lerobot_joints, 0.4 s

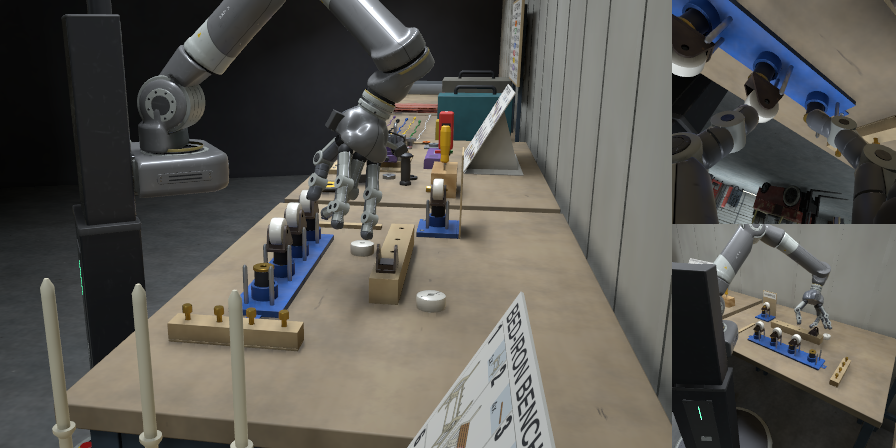R joints 32 40 -40 92 -23 94 -12, 236 -445 164, -43 23 -87, -2 -97 -25, 46, tips 0 -37 176, 30 123 158, 0 32 178, -30 123 157. Torso joints 767. Base. Camera -207 -1558 443, 37 89 -26, 92 -39 -1
{"j1.pos": 31.9, "j2.pos": 39.6, "j3.pos": -39.6, "j4.pos": 92.4, "j5.pos": -22.8, "j6.pos": 93.9, "j7.pos": -11.8, "grip.pos": 30, "thumb_x.pos": 0.0, "thumb_y.pos": -36.8, "thumb_z.pos": 175.5, "index_x.pos": 30.3, "index_y.pos": 123.1, "index_z.pos": 157.7, "middle_x.pos": 0.0, "middle_y.pos": 32.3, "middle_z.pos": 177.7, "ring_x.pos": -30.3, "ring_y.pos": 123.4, "ring_z.pos": 157.3, "t1.pos": 767.1, "forward.pos": 0.0, "left.pos": 0.0, "turn_left.pos": 0.0}

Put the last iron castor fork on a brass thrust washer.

{"j1.pos": 40.1, "j2.pos": 33.7, "j3.pos": -29.2, "j4.pos": 93.6, "j5.pos": -13.5, "j6.pos": 78.6, "j7.pos": -35.7, "grip.pos": 30, "thumb_x.pos": 0.0, "thumb_y.pos": -35.1, "thumb_z.pos": 175.5, "index_x.pos": 30.3, "index_y.pos": 125.0, "index_z.pos": 157.0, "middle_x.pos": 0.0, "middle_y.pos": 33.1, "middle_z.pos": 177.6, "ring_x.pos": -30.3, "ring_y.pos": 124.2, "ring_z.pos": 157.5, "t1.pos": 767.1, "forward.pos": 0.2, "left.pos": 0.0, "turn_left.pos": 0.0}
